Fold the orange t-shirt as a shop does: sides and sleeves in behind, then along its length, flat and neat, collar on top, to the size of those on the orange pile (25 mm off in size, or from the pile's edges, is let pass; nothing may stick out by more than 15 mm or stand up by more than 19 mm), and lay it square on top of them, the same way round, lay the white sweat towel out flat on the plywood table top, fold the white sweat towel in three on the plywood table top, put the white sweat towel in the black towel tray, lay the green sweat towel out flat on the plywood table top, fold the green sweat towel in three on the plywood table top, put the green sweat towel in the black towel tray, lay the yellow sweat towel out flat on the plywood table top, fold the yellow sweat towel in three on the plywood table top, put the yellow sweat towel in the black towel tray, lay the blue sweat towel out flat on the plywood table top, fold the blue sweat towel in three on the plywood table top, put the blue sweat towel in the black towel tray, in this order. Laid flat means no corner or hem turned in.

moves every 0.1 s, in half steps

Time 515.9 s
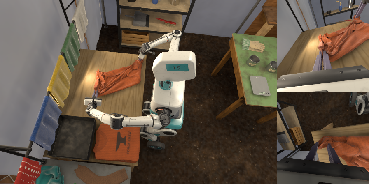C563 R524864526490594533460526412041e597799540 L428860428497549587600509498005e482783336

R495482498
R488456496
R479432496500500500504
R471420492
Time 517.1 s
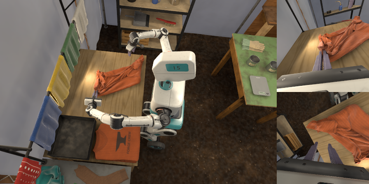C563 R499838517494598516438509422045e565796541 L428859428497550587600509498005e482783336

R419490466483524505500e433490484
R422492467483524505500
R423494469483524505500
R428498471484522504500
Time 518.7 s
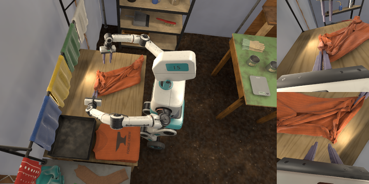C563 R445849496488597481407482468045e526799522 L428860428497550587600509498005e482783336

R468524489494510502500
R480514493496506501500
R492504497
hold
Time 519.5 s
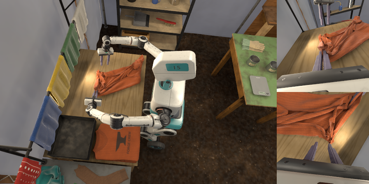C563 R440853493485597481408480467045e523801519 L428860428497549587600509498005e482783336

R492502490511484506500
R493502488512482508500
R493502488514482507500
R491504489514480507500
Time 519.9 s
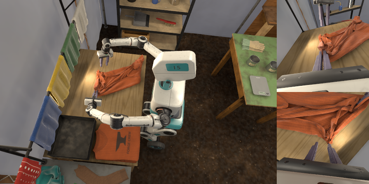C563 R439853491482598488415479453042e522801518 L428860428497550587600509498005e482783336

R491506489516478507496
R492508490516478508500
R492510490516478508500
R491512493516476508500
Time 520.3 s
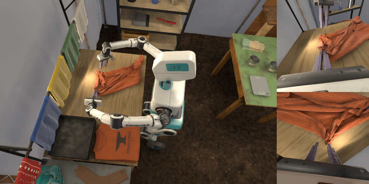C563 R437855489477597497425481436038e522801517 L428860428497550587600509498005e482783336

R490514491516476508496e500498500
R491514493517476510500e498496501
R490514496517476510500
R490516497516476508500
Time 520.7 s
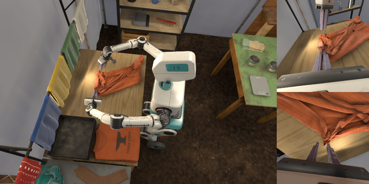C563 R434858487470595505440485421034e522801517 L428859428497550587600509498005e482784336

R493518499516478507500
R493520499510486504500
R492522501503494503497
R492528501501498502500
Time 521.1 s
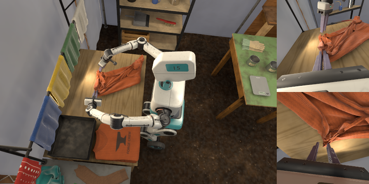C563 R433863487467594508448488416034e522803517 L428860428497550587600509498005e482783336

R492534501
R494536500
R494534500
R496530500
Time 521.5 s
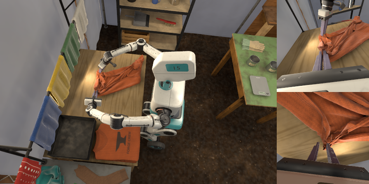C563 R431870487467594508448488415031e521806516 L428860428497550587600509498005e482784336

R496526500
R496516500
hold
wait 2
R501500502500500500493
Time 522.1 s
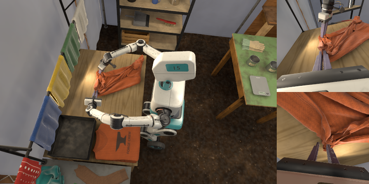C563 R431873487466594508448488415031e521808516 L428860428497549587600509498005e482784336

R500500500
hold
R499500498
R499500498500500500494
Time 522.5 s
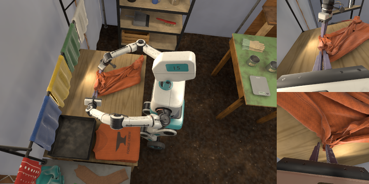C563 R431873487466594508448488415024e521808516 L428860428497549587600509498005e482784336

hold
R499500498500500500493
hold
hold
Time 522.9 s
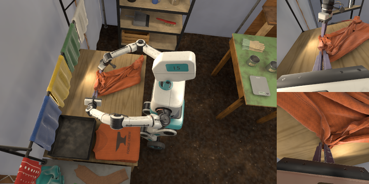C563 R431873487466594508448488415011e520808515 L428860428497549587600509498005e482784336

R499500498500500500497
hold
hold
hold
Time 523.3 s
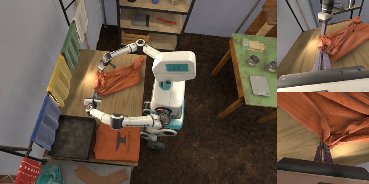C563 R430873487466594508448488415006e520808515 L428860428497549587600509498005e482784336

R499500498500500500495
hold
hold
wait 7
R501488504
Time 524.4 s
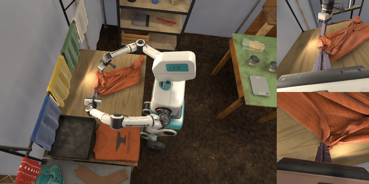C563 R430873486466594508448488415002e520808515 L428860428497549587600509498005e482784336

R502474510
R503462514
R504458516e503474507
R504452516
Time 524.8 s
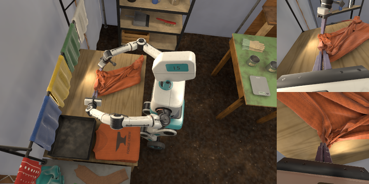C563 R431866489466594508448488415002e521805517 L428860428497549587600509498005e482784336

R507452517
R505454517
R504456516499500498500
R503460514
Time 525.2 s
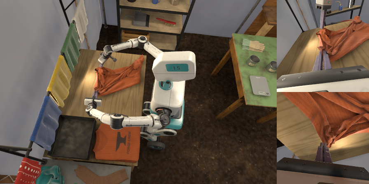C563 R432856492467594507448488415002e523800518 L428860428497549587600509498005e482784336

R503468512
R502482506
hold
hold
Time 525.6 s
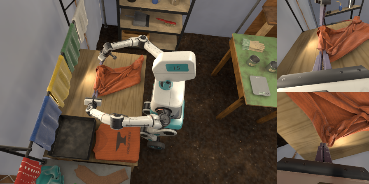C563 R433851494467594507448488415002e523798519 L428860428497549587600509498005e482784336

hold
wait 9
R502494510502498499500
R505488517504496499500
R507482523506496498500
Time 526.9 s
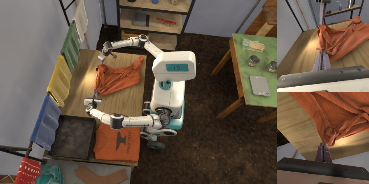C563 R433850496467594508450490414002e524798519 L428860428497549587600509498005e482784336

R509480527506496498500
R508480531506496498500
R509478533507494497500
R510476535508494499500
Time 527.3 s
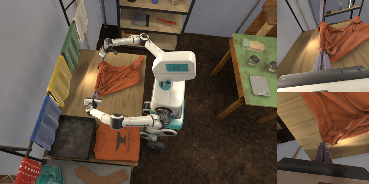C563 R435845502468594511453494412002e525796521 L428859428497549587600509498005e482784336

R511474537508494499500
R511476537507494497500e512482508
R509478537509494496500
R509478537509494496500
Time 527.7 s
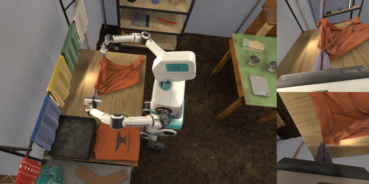C563 R437840509469594513458499409002e528793523 L428859428498549587600509498005e482784336

R510480535507496497500
R508480531506498500500
R507484527508498499500
R505492522
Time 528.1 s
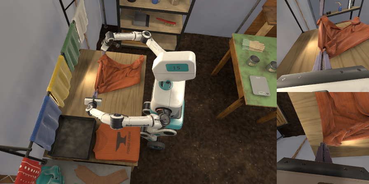C563 R438837514470594515461502408002e529791524 L428859429498549587600509498005e482784336

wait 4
R501498508
hold
hold
hold
R501502508
R500514504503502501500
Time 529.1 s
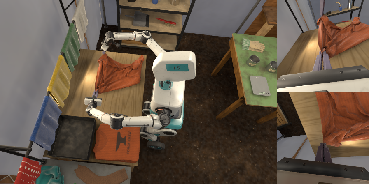C563 R438837514470594515461502408002e529791524 L428859429498549587600509498005e482784336

R496526501501500502500
R496536500
R496542500500502500500
R495550498498502501500
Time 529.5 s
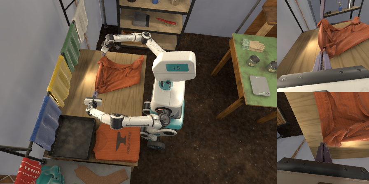C563 R437844513469594514461501408002e529795524 L428859428498549587600509498005e482784336

R493552499499500503500
R494556502499500503500
R494558502e504520505
R495558504e503518501
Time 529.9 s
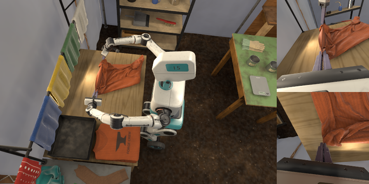C563 R436855512468594511462498408002e530800525 L428859428498549587600509498005e482784336

R495556504e502520499
R496554506e502522499
R498550505e502520499
R500544506e502518499
